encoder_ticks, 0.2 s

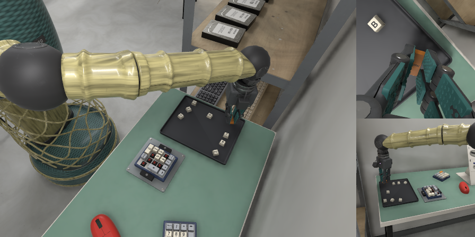R joints 103 8 65 62 112 76 -63, 917 69 56, 1 0 -100, 93 37 0, 14. Torso joints 541. Camera 905 -425 658, -21 55 -81, 92 39 3
3214,2140,2793,2756,3320,2916,1329,14,541

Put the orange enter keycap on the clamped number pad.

3218,2142,2793,2759,3323,2918,1347,0,541
